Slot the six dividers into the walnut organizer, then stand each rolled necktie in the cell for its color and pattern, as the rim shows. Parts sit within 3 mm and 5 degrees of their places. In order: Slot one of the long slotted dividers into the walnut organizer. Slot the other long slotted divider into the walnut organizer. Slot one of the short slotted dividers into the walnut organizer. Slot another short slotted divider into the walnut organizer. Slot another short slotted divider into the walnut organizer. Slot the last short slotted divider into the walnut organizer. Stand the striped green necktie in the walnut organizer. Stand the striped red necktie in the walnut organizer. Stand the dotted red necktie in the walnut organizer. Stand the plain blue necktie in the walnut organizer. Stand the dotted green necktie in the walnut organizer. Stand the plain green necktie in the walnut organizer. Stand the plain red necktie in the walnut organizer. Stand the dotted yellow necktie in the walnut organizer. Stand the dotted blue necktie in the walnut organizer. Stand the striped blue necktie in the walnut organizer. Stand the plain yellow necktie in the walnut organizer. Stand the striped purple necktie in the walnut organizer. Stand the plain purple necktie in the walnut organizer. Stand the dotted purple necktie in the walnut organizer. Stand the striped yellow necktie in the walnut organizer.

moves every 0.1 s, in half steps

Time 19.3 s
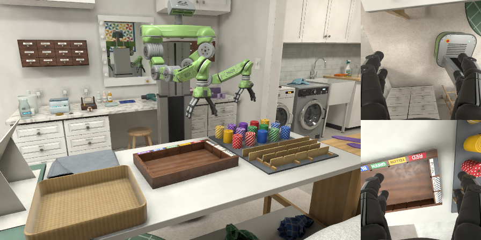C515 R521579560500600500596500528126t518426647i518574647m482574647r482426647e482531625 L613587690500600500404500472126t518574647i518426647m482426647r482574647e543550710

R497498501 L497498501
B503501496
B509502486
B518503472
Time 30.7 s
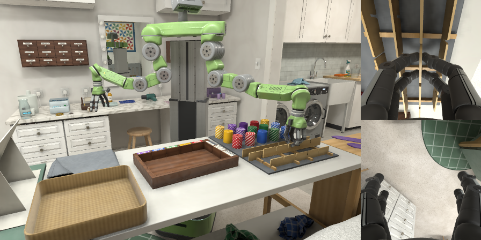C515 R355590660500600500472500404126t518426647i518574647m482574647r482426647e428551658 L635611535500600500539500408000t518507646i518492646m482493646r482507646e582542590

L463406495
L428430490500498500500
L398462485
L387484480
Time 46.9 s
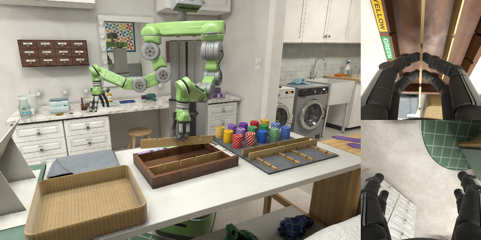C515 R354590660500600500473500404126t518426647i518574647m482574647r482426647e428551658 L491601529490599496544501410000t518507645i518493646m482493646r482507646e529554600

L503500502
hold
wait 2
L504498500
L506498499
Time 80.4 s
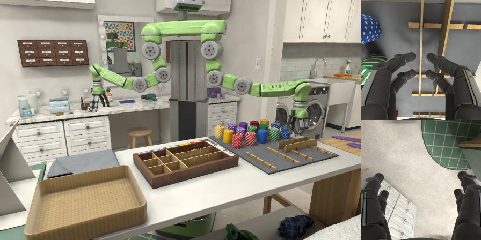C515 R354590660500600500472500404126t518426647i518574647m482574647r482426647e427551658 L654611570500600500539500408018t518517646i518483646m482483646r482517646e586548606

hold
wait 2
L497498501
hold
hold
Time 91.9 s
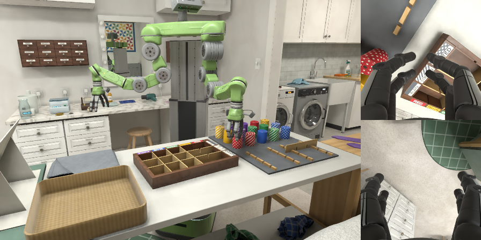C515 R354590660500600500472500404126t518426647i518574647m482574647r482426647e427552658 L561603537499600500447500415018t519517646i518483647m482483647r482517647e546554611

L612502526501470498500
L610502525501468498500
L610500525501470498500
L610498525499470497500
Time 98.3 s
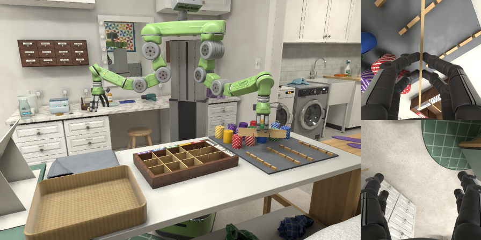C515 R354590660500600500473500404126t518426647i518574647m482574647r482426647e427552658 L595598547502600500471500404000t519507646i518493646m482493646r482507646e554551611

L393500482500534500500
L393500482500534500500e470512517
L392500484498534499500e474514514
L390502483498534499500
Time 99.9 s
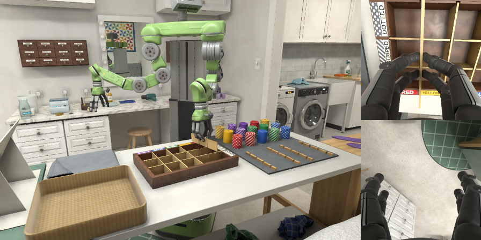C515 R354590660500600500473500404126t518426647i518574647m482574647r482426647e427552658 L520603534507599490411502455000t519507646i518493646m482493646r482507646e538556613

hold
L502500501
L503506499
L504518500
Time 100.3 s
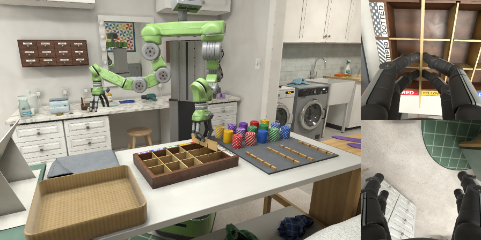C515 R354590660500600500472500404126t518426647i518574647m482574647r482426647e427552658 L521604534507599490410501456000t519507646i518493646m482493646r482507646e538556613

L506526502499498502500
L503526502
L502524504502500501500
L502522504505500503500
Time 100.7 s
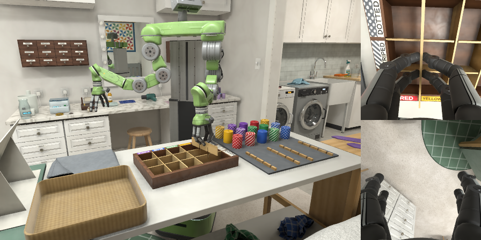C515 R354590660500600500472500404126t518426647i518574647m482574647r482426647e427552658 L521609534506599490411501455000t519507646i518493646m482493646r482507646e538559613

L502520501508500505500
L503520499513500506500
L503524499513500506500
L503528499508500505500
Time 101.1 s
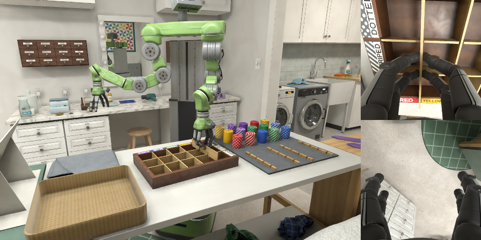C515 R354590660500600500473500404126t518426647i518574647m482574647r482426647e427552658 L521614533502600498411501455000t519507646i518493646m482493646r482507646e538559609

L502530501
L502530501502500501500
L502528501
L501520503
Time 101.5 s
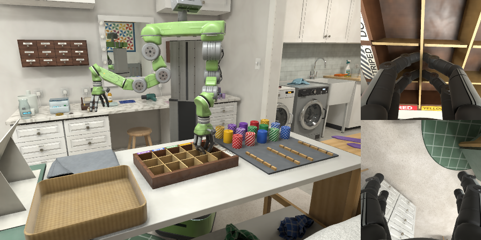C515 R354590661500600500472500404126t518426647i518574647m482574647r482426647e427552658 L521620533501600500411501455000t519507646i518493646m482493646r482507646e538561608

L501510503
L501504503
hold
hold
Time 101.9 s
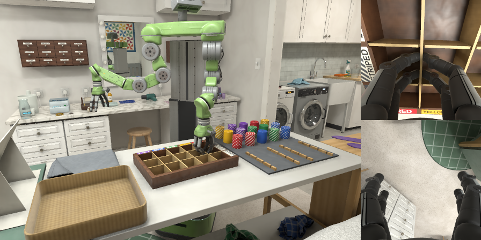C515 R354590661500600500472500404126t518426647i518574647m482574647r482426647e427552658 L521622533501600500411501455000t519507646i518493646m482493646r482507646e538561608

hold
Lt500492496i500513494m500513494r500487494
Lt500501500i500501500m500501500r500499500
Li500499500m500499500r500501500
Lt500501500i500499500m500499500r500501500
Lt500502500i500498500m500498500r500501500
Lt500502500i500498500m500498500r500502500
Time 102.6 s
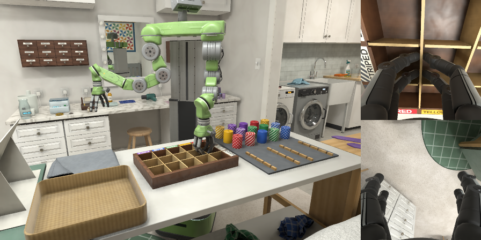C515 R354590660500600500472500404126t518426647i518574647m482574647r482426647e427552658 L521622533501600500411501455003t519509646i518491646m482491647r482509647e538561608

Lt500509500i500490500m500490500r500510500
Lt500514500i500486500m500486500r500515500
Lt500517500i500482500m500482500r500518500
Lt500515500i500483500m500483500r500516500
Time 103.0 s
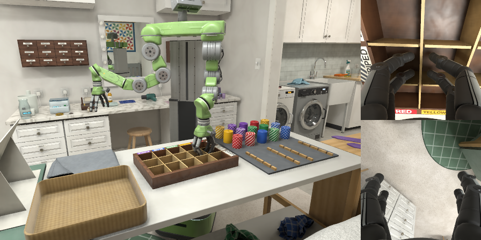C515 R354590660500600500472500404126t518426647i518574647m482574647r482426647e427552658 L521622533501600500411501455030t519524646i518478647m482478647r482523647e538561608

Lt500510500m500489500r500511500
hold
hold
hold
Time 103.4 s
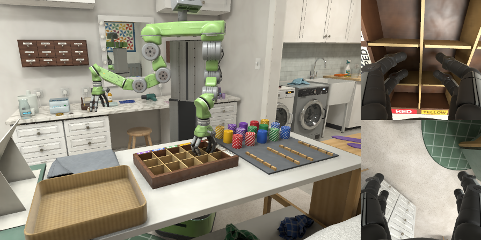C515 R354590660500600500472500404126t518426647i518574647m482574647r482426647e427552658 L521622533501600500411501455051t519533646i518467647m482467647r482533647e538561608

L502484501
L502460501
L509436501500498500500
L522420502500494500500
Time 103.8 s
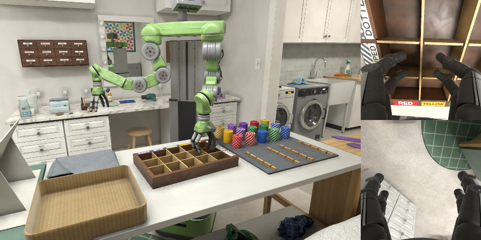C515 R354590660500600500472500404126t518426647i518574647m482574647r482426647e427552658 L522615533501600500411501455051t519534646i518466647m482467647r482533647e538559608

L549430505500484500500
L583460508500474500500
L606486513502466501500
L612496514502462501500
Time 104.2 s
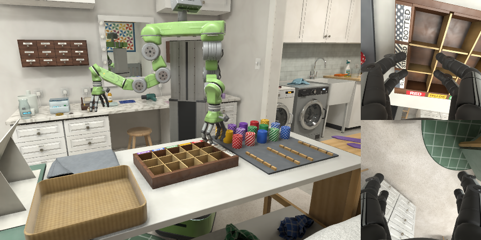C515 R354590661500600500472500404126t518426647i518574647m482574647r482426647e427552658 L537605534500600500420500440051t519534646i518466647m482467647r482533647e541555610

L611500519501462498500
L610500525501464498500
L609500529501464498500
L606500534499462497500
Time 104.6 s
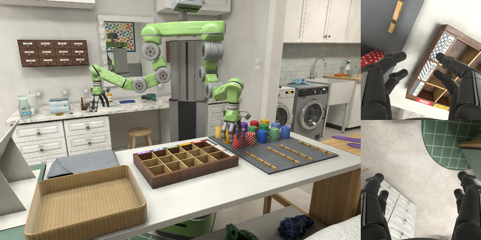C515 R354590660500600500472500404126t518426647i518574647m482574647r482426647e427552658 L560605539500600500439500421051t519534646i518466647m482467647r482533647e546556613

L605500540499462497500
L604500545501462498500
L602500548501464498500
L599502553501464498500
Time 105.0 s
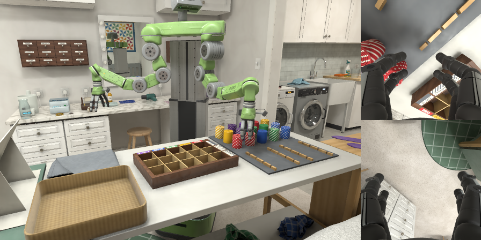C515 R354590660500600500472500404126t518426647i518574647m482574647r482426647e427552658 L582605548500600500463500407051t519534646i518466647m482467647r482533647e549556616

L596502558500464500500
L592502563500462500500
L590500567501462498500
L585500571501462498500
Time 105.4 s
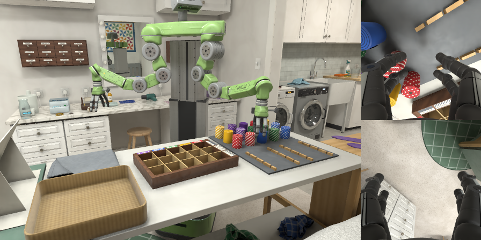C515 R354590660500600500472500404126t518426647i518574647m482574647r482426647e427552658 L599605559499600499486499401051t519534646i518466647m482467647r482533647e552556618

L582500576501464498500
L580500579501464498500
L576500581501464498500
L572500584501464498500
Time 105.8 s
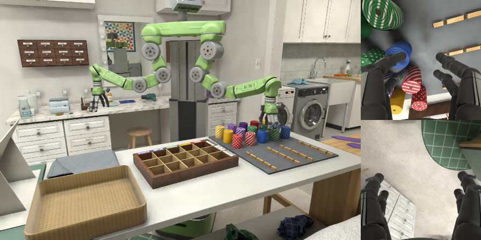C515 R354590661500600500472500404126t518426647i518574647m482574647r482426647e427552658 L618605577500600499516499401051t519534646i518466647m482467647r482533647e556556620

L567500585503464499500
L561500583503466499500
L548502570501472498500
L533504549501480498500
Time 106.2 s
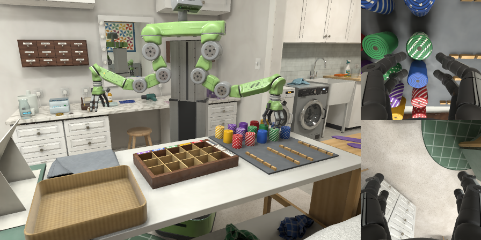C515 R354590661500600500472500404126t518426647i518574647m482574647r482426647e427552658 L631605594500600499539500408051t519534646i518466647m482467647r482533647e560556622

L518504528501488498500
hold
hold
hold
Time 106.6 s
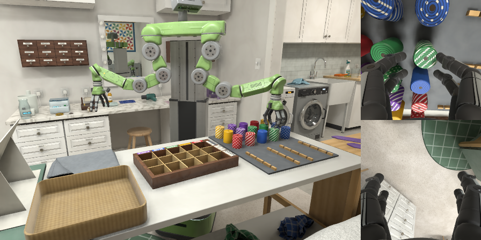C515 R354590661500600500472500404126t518426647i518574647m482574647r482426647e427552658 L633606598500600500544500410051t519534646i518466647m482467647r482533647e561557622

hold
hold
L501502498
hold
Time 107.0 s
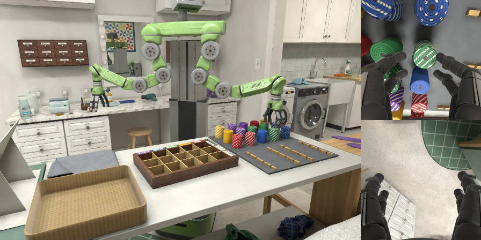C515 R354590661500600500472500404126t518426647i518574647m482574647r482426647e427552658 L633606597500600500544500410051t519534646i518466647m482467647r482533647e561557622

L502500501
hold
hold
L507516493e507500497
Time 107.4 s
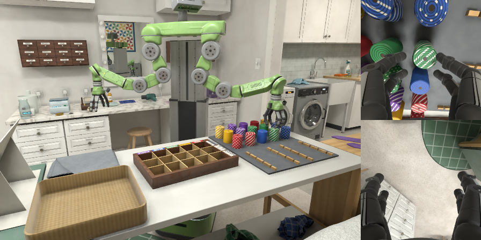C515 R354590661500600500472500404126t518426647i518574647m482574647r482426647e427552658 L633606597500600500544500410051t519534646i518466647m482467647r482533647e561557622

L515534488e513504494
L511540490
L504534498
L502518501
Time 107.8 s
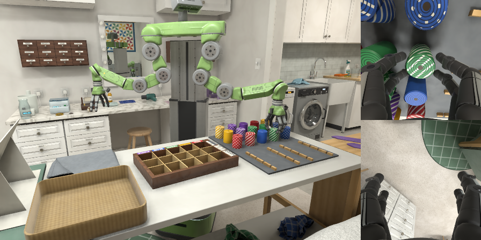C515 R355590660500600500472500404126t518426647i518574647m482574647r482426647e427552658 L635614596500600500544500410051t519534646i518466647m482467647r482533647e563558621

hold
hold
hold
Lt500498500i500503500m500503500r500497500
Lt500495500i500505500m500505500r500495500
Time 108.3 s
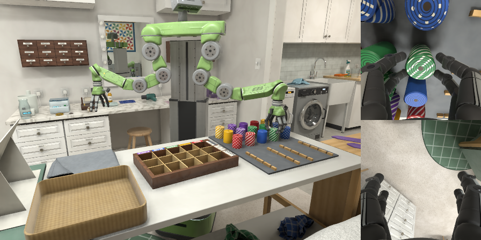C515 R354590661500600500472500404126t518426647i518574647m482574647r482426647e427552658 L635614596500600500544500410051t519534646i518466647m482467647r482533647e563559621

Lm500505500r500495500
Lt500495500i500505500m500505500r500495500
Lt500495500i500505500m500505500r500494500
Lt500495500i500505500m500500499r500499500
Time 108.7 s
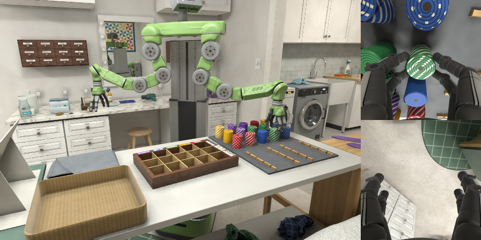C515 R354590661500600500472500404126t518426647i518574647m482574647r482426647e427552658 L635614596500600500544500410040t519527647i518472647m482471647r482529647e563559621

Lt500499500i500502500m500503499r500497499
Lt500496499i500508498m500510498r500491498
Lt500494498i500511497m500513497r500488497
hold
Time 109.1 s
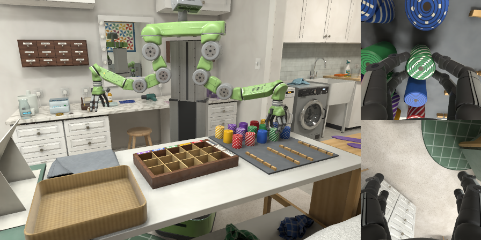C515 R354590661500600500472500404126t518426647i518574647m482574647r482426647e427552658 L635614596500600500544500410037t519526647i518474646m482473647r482527647e563559621

L500496500i500509498m500510498
L500474500i500508498
L500448500
L496422495
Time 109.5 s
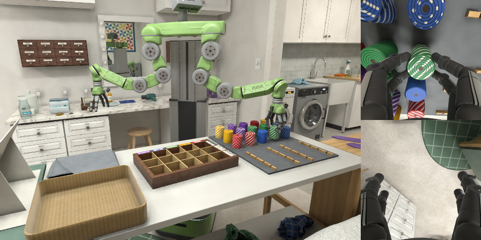C515 R354590661500600500472500404126t518426647i518574647m482574647r482426647e427552658 L635609596501600500544500410035t519526646i518475646m482474646r482527647e563557621

L489408488
L470422462t500494498i500509497m500511497r500488497
L451448436t500493498i500511497m500512497r500487496
L436476422t500492498i500512497m500514496r500485496
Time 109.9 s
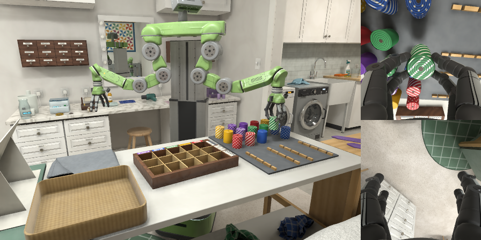C515 R354590661500600500472500404126t518426647i518574647m482574647r482426647e427552658 L629593588501600500544500410034t519525646i518475646m482474646r482526647e562550620

L427492421r500486496
L421498424
L418498427
L418500431
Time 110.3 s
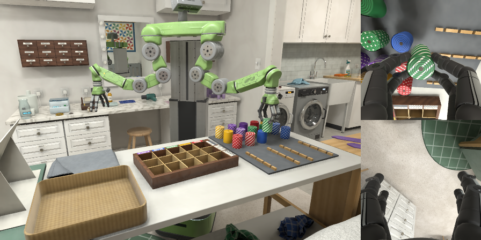C515 R354590660500600500472500404126t518426647i518574647m482574647r482426647e427552658 L613592572501600500544500410033t519525646i518476646m482474646r482526646e555551618

L416500435
L413500435
L411500439
L410500440
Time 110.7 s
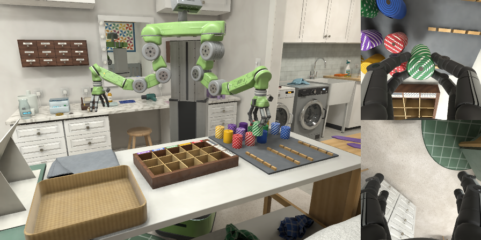C515 R354590661500600500472500404126t518426647i518574647m482574647r482426647e427552658 L595592558501600501544500410033t519525646i518476646m482474646r482526646e551553617

L409500442
L407500446
L406498447e486498484
L406498450e487496483
